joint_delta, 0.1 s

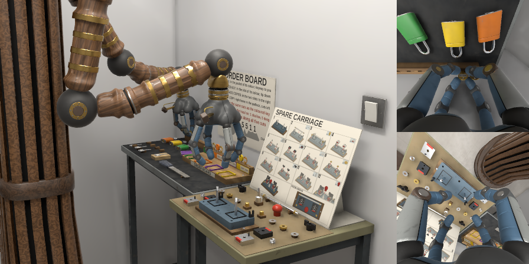R joints 13 -19 -1 130 0 -111 -97, 374 -303 185, 0 0 -100, 10 100 0, 78, tips 0 -49 179, 49 0 179, 0 48 179, -48 0 179. L joints 24 28 8 55 2 -73 -77, 720 548 54, 20 0 -98, -68 71 -14, 24, tips 0 22 179, 22 0 179, 0 -21 178, -22 0 179. Torso joints 679. Base. Camera -354 -1538 598, 46 86 -23, 88 -47 0

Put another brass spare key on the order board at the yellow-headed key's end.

R500500500500500500500501t500500500i500500500m500500500r500500500 L500500500501500500500499t500498500i498500500m500502500r502500500 B500500500
